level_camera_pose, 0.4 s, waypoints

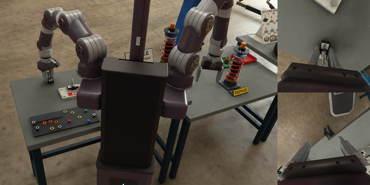R 425 784 1185, 0 100 0, -100 0 6, 94. L -446 986 1376, 1 100 0, -69 1 -72, 30. Base. Camera 1013, 6 60 80, 100 -9 0
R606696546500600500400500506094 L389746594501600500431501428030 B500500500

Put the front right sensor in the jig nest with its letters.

L401738593500600500447500415022
